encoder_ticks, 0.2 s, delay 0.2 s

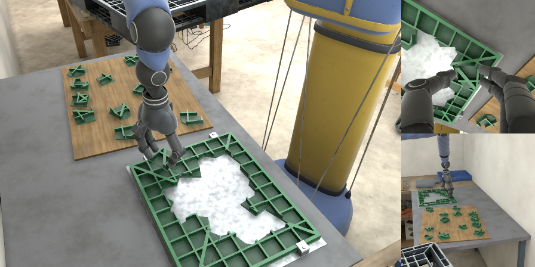R joints 98 22 -126 93 -58 5 -115, 789 -115 89, 0 -1 -100, 9 -100 1, 49, tips 0 -37 176, 15 32 178, -15 37 178. Torso joints 872. Base. Camera 1216 430 754, -55 -52 -65, -68 73 0
3162,2302,616,3109,1393,2107,740,49,0,-37,176,15,32,178,-15,37,178,872,0,0,2048

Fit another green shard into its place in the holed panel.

3165,2205,616,3110,1404,2112,587,35,0,-28,174,15,23,176,-15,29,177,872,0,0,2048
